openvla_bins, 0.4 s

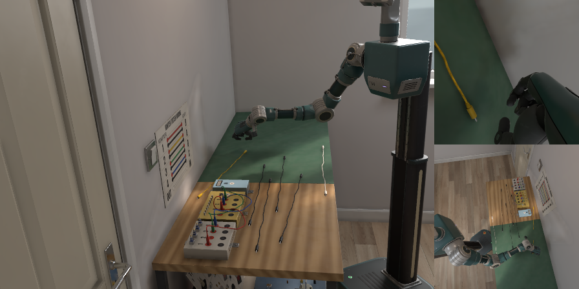R 141 -25 2291, 20 56 80, -97 0 24, 10, tips 17 29 106, 18 65 108, 7 43 74, -10 40 66, -22 39 59. Base. Camera 851, -8 -94 -34

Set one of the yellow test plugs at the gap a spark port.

133 153 141 128 130 129 26 128 128 128 128 128 128 128 128 128 128 128 128 128 128 128 128 128 128
